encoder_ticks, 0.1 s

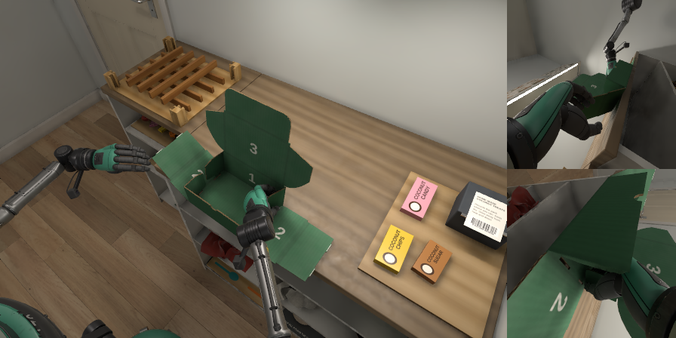R joints 46 35 -57 94 32 -43 -41, 605 -91 879, 71 -24 -66, 22 97 -12, 0, tips 15 38 124, 20 52 125, 5 51 124, -12 53 121, -28 52 109. L joints 5 37 6 81 130 -72 -123, 489 287 914, 65 -58 -49, 7 69 -72, 41, tips 15 -19 124, 21 -75 125, 4 -75 125, -13 -76 121, -27 -78 110. Torso joints 291. Base. Camera 220 -337 1610, 49 39 -78, 57 -82 -5
2573,2446,1401,3118,2409,1559,1579,0,15,38,124,20,52,125,5,51,124,-12,53,121,-28,52,109,2104,2473,2120,2971,3531,1231,649,41,15,-19,124,21,-75,125,4,-75,125,-13,-76,121,-27,-78,110,291,0,0,2048

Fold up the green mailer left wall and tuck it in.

2566,2443,1394,3103,2399,1577,1574,0,18,58,116,21,43,121,5,49,123,-12,54,121,-27,51,109,2177,2464,2086,2901,3517,1213,644,41,15,-19,124,21,-75,126,4,-75,125,-13,-75,121,-28,-78,110,290,0,0,2048
